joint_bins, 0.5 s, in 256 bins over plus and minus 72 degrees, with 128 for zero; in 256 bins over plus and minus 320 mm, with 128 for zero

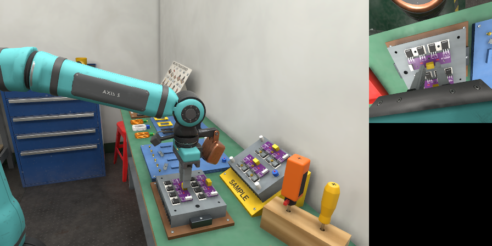R joints 50 -8 114 0 74 -8, 380 -384 70, 0 0 -100, 68 73 0, 26. Base. Camera -185 -689 497, 82 45 -36, 49 -87 3

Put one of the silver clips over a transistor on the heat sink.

105 136 121 128 127 184 49 128 128 128
